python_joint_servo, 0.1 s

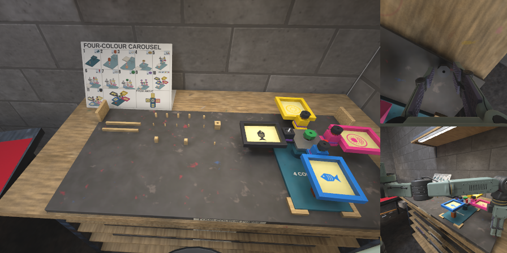R joints 81 97 -95 43 -82 92 22, 573 -599 51, 0 0 -100, -87 -49 0, 42. Torso joints 618. Base. Camera 239 5 553, 73 5 -68, 7 -100 0
arm.servo_j([1.420, 1.696, -1.651, 0.748, -1.426, 1.612, 0.383])
arm.gripper.move(0.042)
torso.move(0.618)
base.move(0.000, 0.000, 0.000)

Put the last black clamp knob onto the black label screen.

arm.servo_j([1.423, 1.688, -1.654, 0.754, -1.429, 1.602, 0.385])
